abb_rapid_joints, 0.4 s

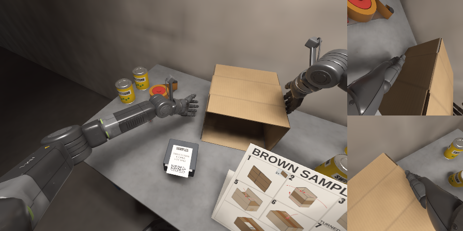R joints 108 60 -112 98 78 -61 133, 562 -308 221, 36 59 -73, 26 -81 -52, 28, tips 55 104 74, 26 141 100, 5 154 102, -18 145 98, -40 121 87. L joints 57 20 -71 77 65 -28 112, 580 -90 131, 5 -99 -13, -73 -12 67, 29, tips 56 -104 74, 27 -143 97, 5 -151 105, -18 -145 97, -39 -120 88. Torso joints 296. Base. Head 5 47. Camera 91 5 623, 65 6 -76, 9 -100 -1
T_ROB_R: MoveAbsJ [107.9,59.9,-111.8,98.3,77.8,-61.1,132.9], vmax, fine, tool0;
T_ROB_R: g_MoveTo 28.3;
T_ROB_R: Set_thumb [55.3,104.2,74.1];
T_ROB_R: Set_index [26.3,141.2,100.0];
T_ROB_R: Set_middle [4.8,153.8,102.1];
T_ROB_R: Set_ring [-17.7,144.9,97.7];
T_ROB_R: Set_little [-39.7,121.5,87.2];
T_ROB_L: MoveAbsJ [57.1,20.2,-70.7,76.8,65.3,-28.1,112.3], vmax, fine, tool0;
T_ROB_L: g_MoveTo 28.6;
T_ROB_L: Set_thumb [55.8,-103.6,74.1];
T_ROB_L: Set_index [26.7,-143.3,97.2];
T_ROB_L: Set_middle [4.5,-151.2,105.1];
T_ROB_L: Set_ring [-17.7,-144.9,97.4];
T_ROB_L: Set_little [-39.5,-120.5,88.3];
Set_torso [295.6];
Set_base [0.0,0.0,0.0];
Set_head [5.1,47.0];

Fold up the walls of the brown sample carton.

T_ROB_R: MoveAbsJ [99.7,73.9,-109.3,99.8,85.6,-38.5,117.9], vmax, fine, tool0;
T_ROB_R: g_MoveTo 28.0;
T_ROB_R: Set_thumb [55.4,104.1,74.2];
T_ROB_R: Set_index [26.6,144.0,96.1];
T_ROB_R: Set_middle [4.6,153.4,101.5];
T_ROB_R: Set_ring [-17.8,144.4,97.5];
T_ROB_R: Set_little [-40.3,122.5,85.5];
T_ROB_L: MoveAbsJ [60.1,20.5,-70.5,79.9,58.1,-34.6,117.6], vmax, fine, tool0;
T_ROB_L: g_MoveTo 28.8;
T_ROB_L: Set_index [26.7,-142.7,97.1];
T_ROB_L: Set_middle [4.6,-153.8,101.1];
T_ROB_L: Set_ring [-17.9,-144.2,98.2];
T_ROB_L: Set_little [-40.0,-122.7,85.1];
Set_base [0.0,0.1,0.0];
